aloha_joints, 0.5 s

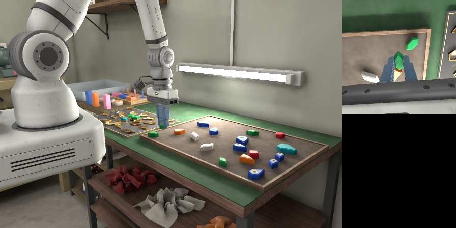R joints -10 32 133 -1 15 2, 433 63 65, 0 0 -100, -16 99 -1, 17. Torso joints 508. Base. Camera -53 -733 355, 53 81 -27, 83 -55 -3
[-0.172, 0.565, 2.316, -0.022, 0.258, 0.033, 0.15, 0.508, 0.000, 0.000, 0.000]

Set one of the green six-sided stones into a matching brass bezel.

[-0.482, 0.600, 2.189, -0.010, 0.351, 0.104, 0.08, 0.508, 0.000, 0.000, 0.000]
